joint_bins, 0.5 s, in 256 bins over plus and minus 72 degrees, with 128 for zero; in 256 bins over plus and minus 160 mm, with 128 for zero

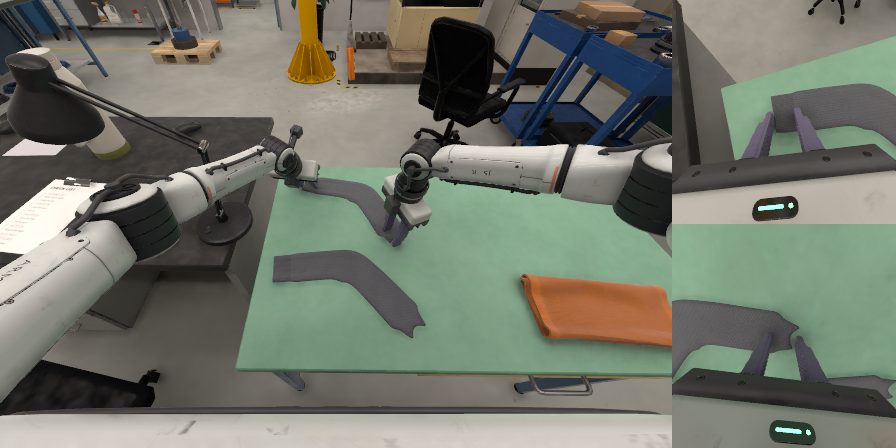R joints 83 27 -107 76 -93 66 -61, 540 -154 160, 5 2 -100, -93 -37 -6, 42. L joints 70 7 -86 35 66 -42 25, 742 88 164, 54 -16 -82, -21 -98 6, 38. Torso joints 395. Base. Head 0 52. Camera 146 0 703, 62 0 -78, 0 -100 0

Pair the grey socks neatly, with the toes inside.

127 126 129 124 129 128 126 63 128 127 128 128 127 128 130 59 128 128 128 128 128 128
